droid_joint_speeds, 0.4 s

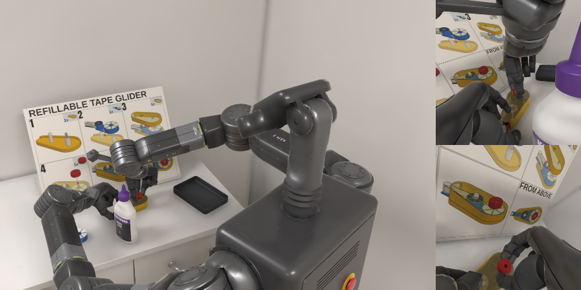R joints 95 8 -106 68 -114 96 -59, 584 -95 40, 0 -1 -100, 49 -87 1, 20, tips 15 27 124, 24 62 126, 7 62 125, -10 40 66, -22 39 60. L joints 56 10 -34 55 87 -70 -30, 574 -15 30, -27 -51 -81, -59 76 -28, 19, tips 15 -23 124, 15 -71 126, 6 -44 74, -10 -40 66, -21 -39 60. Torso joints 310. Camera -331 612 894, 56 -65 -51, -73 -68 5

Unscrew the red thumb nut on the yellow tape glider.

[0.12, 0.51, -0.10, 0.75, -0.33, -0.86, -1.00, 0.97, 0.001, 0.026, -0.008, -0.003, -0.013, -0.006, -0.003, -0.014, -0.005, 0.000, 0.000, -0.011, 0.002, 0.001, -0.008, 0.00, 0.00, 0.00, 0.00, 0.00, 0.00, 0.00, 0.82, 0.000, 0.000, 0.000, 0.000, 0.000, 0.000, 0.000, 0.000, 0.000, 0.000, 0.000, 0.000, 0.000, 0.000, 0.000, 0.000]
